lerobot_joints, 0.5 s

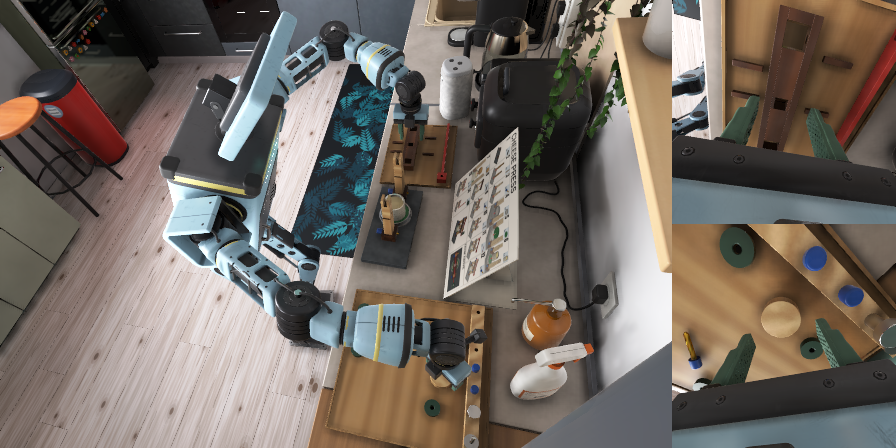R joints 118 42 -115 43 -72 81 -46, 614 -492 976, 0 -1 -100, 71 -71 1, 73. L joints 125 49 -114 93 100 -77 -56, 526 307 976, 0 -1 -100, 99 -12 0, 57. Torso joints 458. Base. Camera 570 -783 2028, -21 55 -81, 98 12 -17
{"right_j1.pos": 118.4, "right_j2.pos": 42.0, "right_j3.pos": -115.1, "right_j4.pos": 43.4, "right_j5.pos": -72.1, "right_j6.pos": 81.5, "right_j7.pos": -46.1, "right_grip.pos": 66, "left_j1.pos": 125.0, "left_j2.pos": 48.9, "left_j3.pos": -113.6, "left_j4.pos": 93.0, "left_j5.pos": 99.8, "left_j6.pos": -77.2, "left_j7.pos": -56.0, "left_grip.pos": 52, "t1.pos": 458.1, "forward.pos": 0.0, "left.pos": 0.0, "turn_left.pos": 0.0}

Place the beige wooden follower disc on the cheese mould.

{"right_j1.pos": 114.6, "right_j2.pos": 41.6, "right_j3.pos": -114.7, "right_j4.pos": 43.6, "right_j5.pos": -72.3, "right_j6.pos": 77.9, "right_j7.pos": -45.5, "right_grip.pos": 66, "left_j1.pos": 125.0, "left_j2.pos": 48.9, "left_j3.pos": -113.6, "left_j4.pos": 93.0, "left_j5.pos": 99.8, "left_j6.pos": -77.2, "left_j7.pos": -55.9, "left_grip.pos": 52, "t1.pos": 458.0, "forward.pos": 0.0, "left.pos": 0.0, "turn_left.pos": 0.0}
